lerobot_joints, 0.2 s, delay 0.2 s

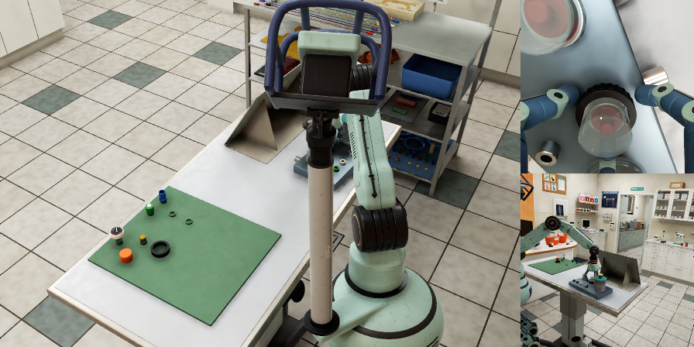R joints 23 36 84 3 53 6, 512 -224 53, 0 -1 -100, 86 -52 0, 60, tips 0 -38 147, 33 19 146, -33 19 147. Torso joints 282. Base. Camera -721 733 1225, 67 -37 -64, -49 -87 0
{"j1.pos": 23.0, "j2.pos": 35.8, "j3.pos": 84.4, "j4.pos": 3.0, "j5.pos": 53.1, "j6.pos": 6.4, "grip.pos": 42, "thumb_x.pos": 0.0, "thumb_y.pos": -38.5, "thumb_z.pos": 146.9, "index_x.pos": 32.8, "index_y.pos": 18.6, "index_z.pos": 146.4, "middle_x.pos": -32.6, "middle_y.pos": 19.2, "middle_z.pos": 146.5, "t1.pos": 282.1, "forward.pos": 0.0, "left.pos": 0.0, "turn_left.pos": 0.0}

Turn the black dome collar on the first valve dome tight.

{"j1.pos": 23.0, "j2.pos": 35.8, "j3.pos": 84.3, "j4.pos": 3.0, "j5.pos": 53.1, "j6.pos": 8.5, "grip.pos": 27, "thumb_x.pos": 0.0, "thumb_y.pos": -35.1, "thumb_z.pos": 146.1, "index_x.pos": 26.3, "index_y.pos": 15.3, "index_z.pos": 146.4, "middle_x.pos": -30.3, "middle_y.pos": 16.6, "middle_z.pos": 146.6, "t1.pos": 282.1, "forward.pos": 0.0, "left.pos": -0.1, "turn_left.pos": 0.0}
